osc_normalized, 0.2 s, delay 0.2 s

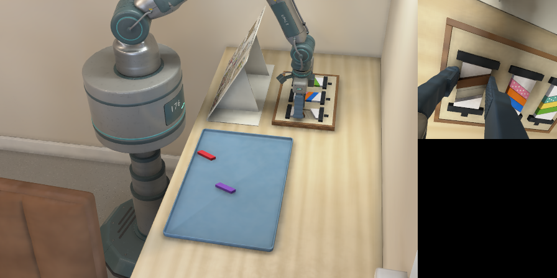R 542 237 819, -2 11 -99, -19 98 11, 54. Base. Camera 958 -1368 1992, -35 70 -63, 91 41 -5

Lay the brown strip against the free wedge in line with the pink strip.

[-0.010, 0.006, -0.006, 0.000, 0.000, 0.000, -0.17, 0.000, 0.000, 0.000]
